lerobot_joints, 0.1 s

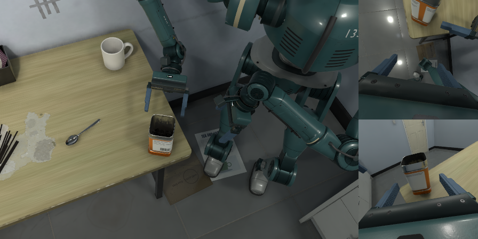R joints 22 93 -101 126 -88 -61 -35, 294 -343 96, 94 23 -25, 24 -97 1, 104. L joints 50 -5 -78 107 -136 97 30, 285 -160 129, 13 -30 -95, -92 -39 0, 104. Torso joints 386. Camera 847 -150 1054, -49 -12 -86, -36 93 7
{"right_j1.pos": 22.1, "right_j2.pos": 92.6, "right_j3.pos": -101.4, "right_j4.pos": 125.9, "right_j5.pos": -88.3, "right_j6.pos": -61.3, "right_j7.pos": -34.7, "right_grip.pos": 95, "left_j1.pos": 50.4, "left_j2.pos": -5.3, "left_j3.pos": -77.5, "left_j4.pos": 106.5, "left_j5.pos": -136.4, "left_j6.pos": 97.2, "left_j7.pos": 30.0, "left_grip.pos": 94, "t1.pos": 385.6}

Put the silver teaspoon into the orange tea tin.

{"right_j1.pos": 22.8, "right_j2.pos": 97.6, "right_j3.pos": -99.7, "right_j4.pos": 126.0, "right_j5.pos": -89.9, "right_j6.pos": -55.6, "right_j7.pos": -29.8, "right_grip.pos": 95, "left_j1.pos": 50.4, "left_j2.pos": -5.3, "left_j3.pos": -77.5, "left_j4.pos": 106.5, "left_j5.pos": -136.4, "left_j6.pos": 97.2, "left_j7.pos": 30.0, "left_grip.pos": 94, "t1.pos": 385.6}
